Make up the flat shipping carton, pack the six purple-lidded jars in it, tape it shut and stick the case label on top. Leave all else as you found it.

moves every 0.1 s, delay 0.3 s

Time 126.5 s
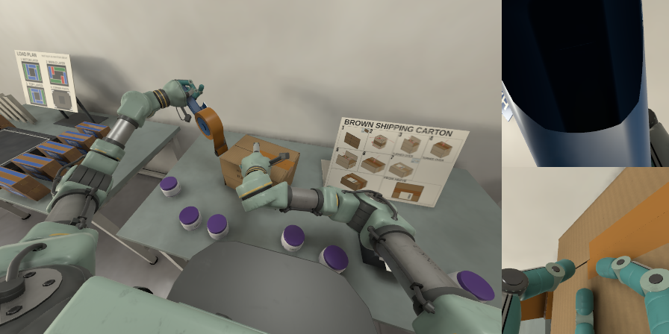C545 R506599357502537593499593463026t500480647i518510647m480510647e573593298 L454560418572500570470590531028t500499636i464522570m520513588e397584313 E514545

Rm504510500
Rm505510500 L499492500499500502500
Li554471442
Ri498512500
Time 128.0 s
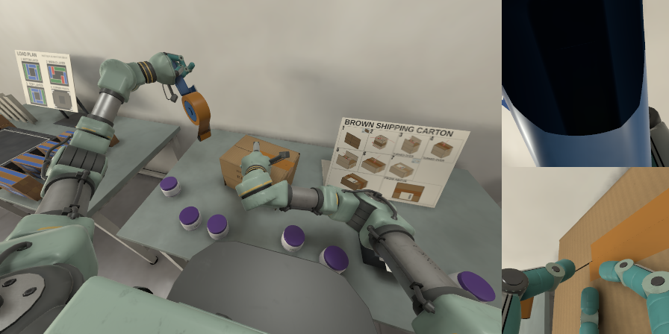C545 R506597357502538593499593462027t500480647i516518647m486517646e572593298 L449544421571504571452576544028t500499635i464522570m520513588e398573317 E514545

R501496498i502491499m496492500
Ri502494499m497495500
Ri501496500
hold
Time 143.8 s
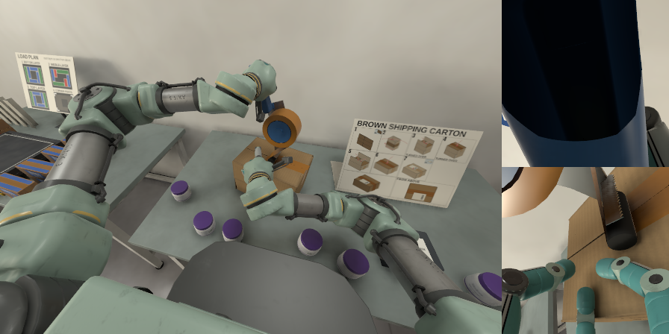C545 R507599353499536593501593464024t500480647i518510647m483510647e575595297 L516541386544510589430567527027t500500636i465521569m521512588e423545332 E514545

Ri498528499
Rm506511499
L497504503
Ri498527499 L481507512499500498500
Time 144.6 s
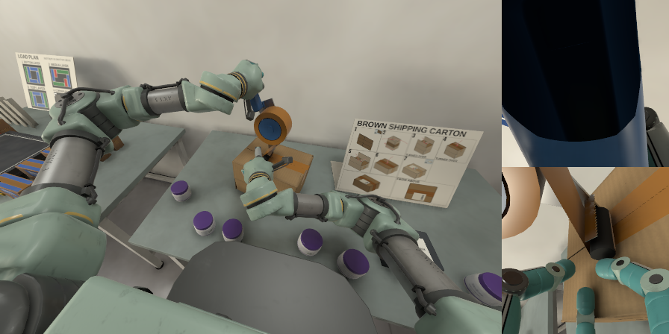C545 R507599353500536593501593464024t500480647i517510647m483510646e575595297 L509542390544510589434570525027t500501636i465521569m521512588e415546330 E514545

Rm506510500 L437519536494500489500
L441519534494500489500
Ri497528500 L447519531495500490500
L454518526495500491500t500500501i552468443
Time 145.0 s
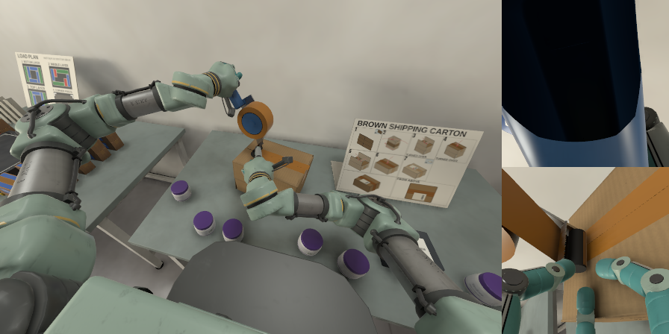C545 R507599353499536593501593464024t500480647i518510646m483510647e575595297 L491546400545511588443580519027t500500636i465521569m521512588e402550323 E514545

L463516521496500492500
L473516516497500494500
L482516512498500495500
L489518508498500495500
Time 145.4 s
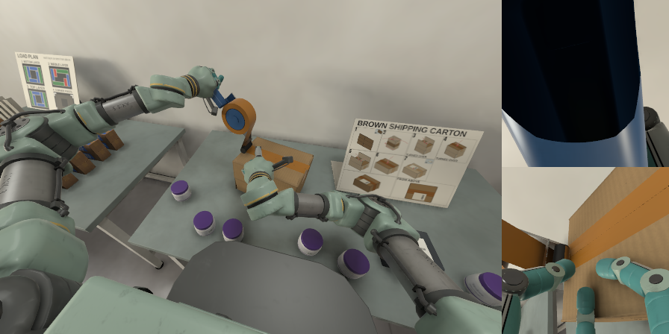C545 R507599353499536593501593464024t500480647i518510647m483510647e575595297 L475551409547511588454588513027t500500636i465521569m521512588e393554316 E514545

Ri496528499 L493516505497499494500
L496515502496499493500
Rm506509499 L498511501495499492500t500499499i552469444
L499508501495499492500
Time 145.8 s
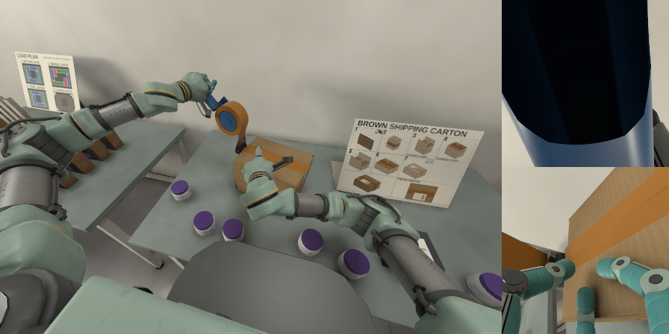C545 R507599353500536593501593464024t500480647i518510647m483510647e575595297 L468556413548511587459591511027t500500637i466521569m521512588e390556314 E514545

L500505501494500492500
Ri495527498 L501503500495500493500
hold
Lt500501501
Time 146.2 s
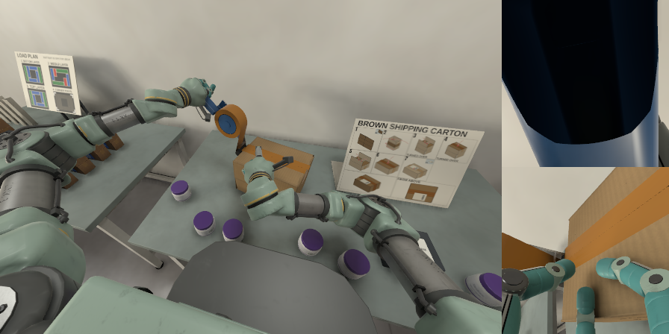C545 R507599353500536593501593464024t500480647i518510647m483510647e576595297 L467560413548510587464593509027t500499636i466521569m521512588e389560313 E514545

L504498498496499495500t500501500i553469444m460472439
Ri495528499
hold
hold
L502506500495499494500
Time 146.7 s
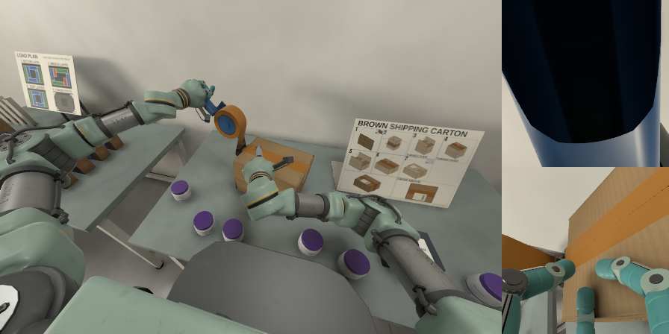C545 R507599353500536593501593464023t500480647i518510647m483510646e576595297 L466561414548510587465593509027t500500636i466521568m521512588e389561312 E514545

L499514502494499492500
L496522503493499490500
L496526503493499490500t500500501
L498526502m461472440
Ri494528499m505509500 L501522501t500499500e502513499
L504512499498499499500t500500499
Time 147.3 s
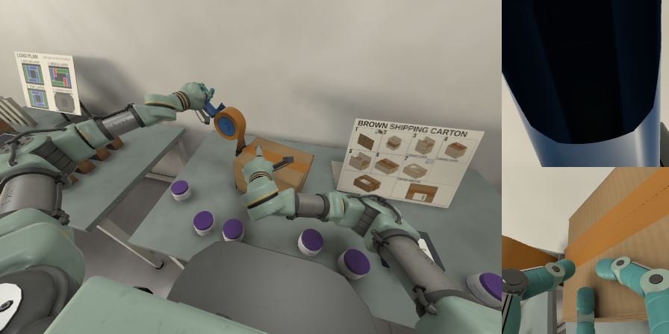C545 R507599353500536593501593464024t500480647i518510647m483510646e576595297 L465564414549510587468594507027t500500636i466521568m521512588e389563312 E514545

L504499499502499505500
L502485500505499511500t500500499
L497473503508499516500t500499499
Ri495528498 L490462506509499518500t500498498
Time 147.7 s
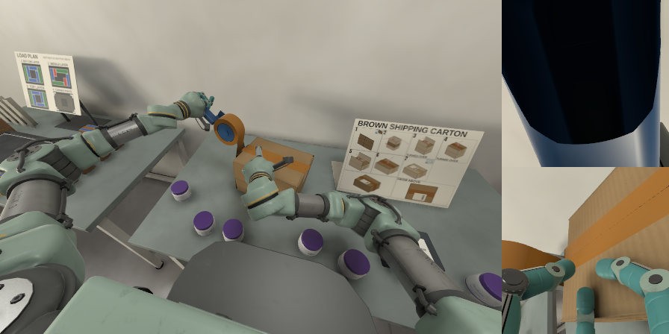C545 R507599353500536593501593464024t500480647i517510647m483510647e576595297 L463572415549510586471595506027t500500636i466521568m521512588e389567311 E514545

Rm507509499 L485454508510499520500t500501501
L483446510510500520500i553470444
L484443509509500519500
L488455507506500514500
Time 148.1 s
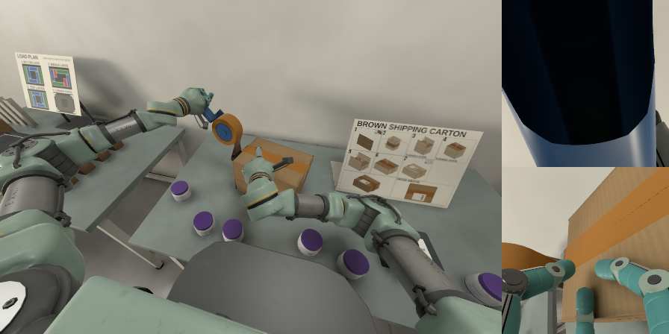C545 R507599353500536593501593464024t500480647i517509647m482510647e575595297 L463567416547510588457589513027t500499634i466521569m521512588e388563312 E514545

hold
Ri495529499m507509499
hold
hold
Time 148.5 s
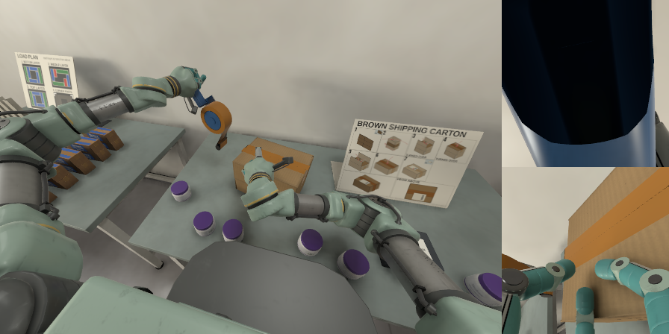C545 R507599353499536593501593464023t500480647i517509647m482510647e576595297 L457550419545509589439575523027t500501636i466521569m521512588e387548311 E514545

Ri495529498
R501511500
R501495500m507510499
R503479499499500503500t500498500i497530498m506511499 L500500499498499499500
R512474496499500509500i498528498m505510499 L493509496493495496500m461471440
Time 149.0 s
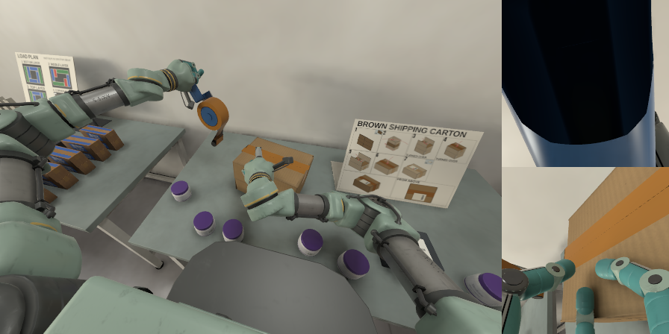C545 R507599353500536593501593464023t500480647i517510647m482510647e576595297 L457548419545509589437574524027t500501636i466521569m521512588e388548311 E514545

R523476492499500518500t500498500i501523498m498501500 L485519491487490492500t500500501
R535481489498501527500i503512500m495495501 L478527486481485488500i554470444e492500492
R541485486497501534500i503501501m495493501 L476530484476482485500
R542486487495501537500i502484501m496494500 L476531485474479483500
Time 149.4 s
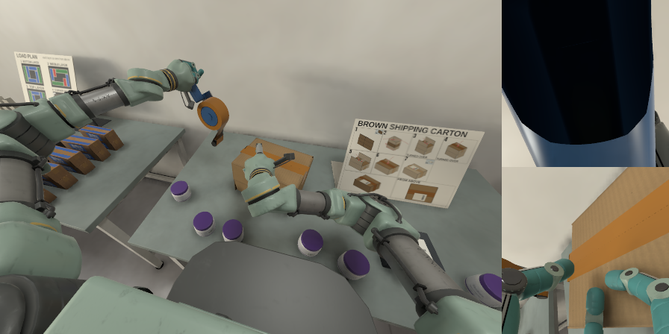C545 R508595352499538593500593462034t500479647i511528645m488520646e575594296 L457549419544510589438575522027t500501636i466521569m521512588e387548310 E514545

R540488488494500538500i502479501m497496500 L476532487472477482500
R537489490492500539500i501482500 L478532487471476482500
R535490491491500539500i501490499 L480531487471475482500t500499499
R534491491489500539500i501494500 L483529486471475483500
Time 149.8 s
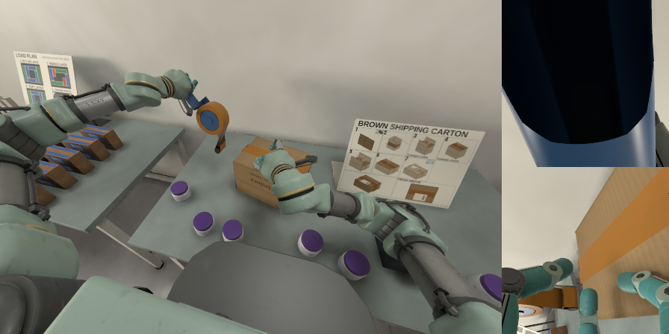C545 R518591349488539591471587459037t500478647i516532646m483513647e590596290 L449558415531523592447585496027t500501637i466521569m521512588e384548307 E514545

R533492490488500538500 L485528486471474483500
R532493490486500538500 L486528486471473484500i554471444
R532494491485500537500i500499500 L487529487471472485500
R531494492483500536500 L489529486472472486500t500501501
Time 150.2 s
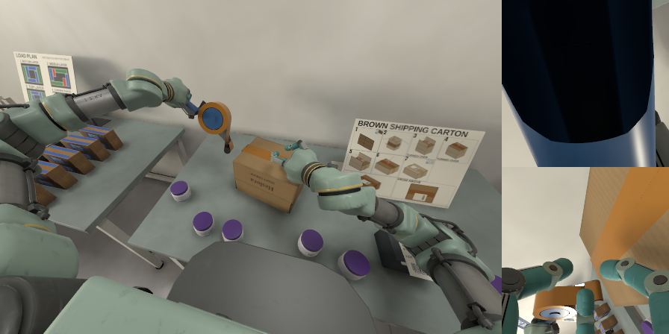C545 R528588346472539588440564452028t500478647i519513646m481511646e605597279 L442569412514545588469586461027t500500636i466521569m521512588e385547308 E514545

R531495492482500536500 L490530486472471487500t500501500e525487519
R531496492481500535500 L493530484472471488500
R531498491480500535500 L495530483472471489500
R531499492478499534500 L499532482472470490500
